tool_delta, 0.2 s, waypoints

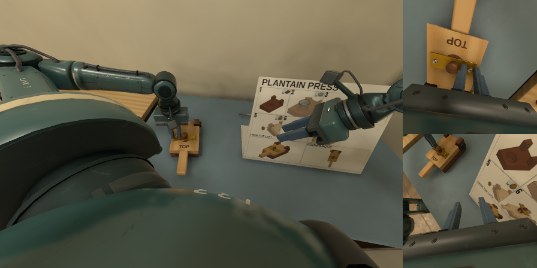R 236 278 255, -48 80 35, 62 2 79, 38. L -101 398 354, 0 100 0, -100 0 -2, 16. Base. Head 42 48. Camera 466, 0 74 67, 100 0 0

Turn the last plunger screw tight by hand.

R500500500 L500499499500500438500 B500500500
